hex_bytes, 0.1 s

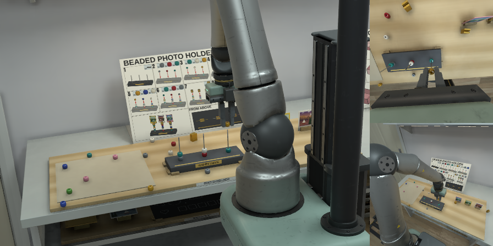R 90 549 1426, 0 100 0, 97 0 25, 15. Base. Camera 682, -2 36 93, 100 6 0

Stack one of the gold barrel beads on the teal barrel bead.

80080183A800800800E7F800800800
